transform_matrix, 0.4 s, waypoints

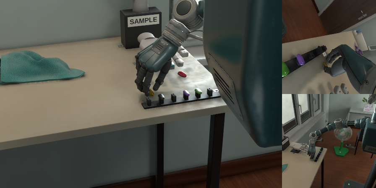R 561 106 21, 19 17 -97, -56 83 3, 19, tips 15 27 124, 21 63 125, 3 58 126, -9 33 67, -20 34 60. Base. Camera -444 301 534, 88 -15 -46, -17 -98 -2
matrix: -0.807 -0.558 0.192 0.561 -0.534 0.829 0.167 0.106 -0.252 0.032 -0.967 0.021; gripper: 0.019; thumb: 0.015 0.027 0.124; index: 0.021 0.063 0.125; middle: 0.003 0.058 0.126; ring: -0.009 0.033 0.067; little: -0.020 0.034 0.060
base: 0.000 0.000 0.000

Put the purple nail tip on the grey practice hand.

matrix: -0.881 -0.372 0.294 0.553 -0.345 0.928 0.139 0.093 -0.324 0.021 -0.946 0.052; ring: -0.010 0.033 0.067; little: -0.019 0.035 0.060
